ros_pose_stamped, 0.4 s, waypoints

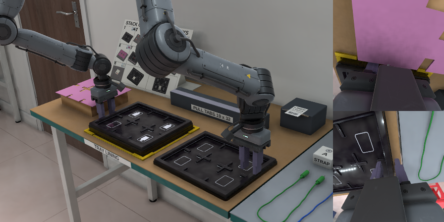R 158 -488 48, 0 0 -100, -2 -100 0, 32. L 161 189 12, -1 0 -100, 100 5 -1, 41. Base. Camera -727 -1087 732, 62 66 -42, 70 -71 -7
right_pose: {position: {x: 0.1581, y: -0.4878, z: 0.0483}, orientation: {x: -1.000, y: 0.011, z: 0.002, w: 0.000}}
right_gripper: {position: 0.0324}
left_pose: {position: {x: 0.1613, y: 0.1895, z: 0.0124}, orientation: {x: -0.689, y: -0.724, z: 0.005, w: 0.004}}
left_gripper: {position: 0.0413}
base: {forward: 0.0000, left: 0.0000, turn_left: 0.000}

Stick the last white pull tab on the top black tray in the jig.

right_pose: {position: {x: 0.1582, y: -0.4877, z: 0.0485}, orientation: {x: -1.000, y: 0.011, z: 0.002, w: 0.000}}
left_pose: {position: {x: 0.1554, y: 0.1889, z: 0.0102}, orientation: {x: -0.689, y: -0.724, z: 0.005, w: 0.004}}
left_gripper: {position: 0.0416}
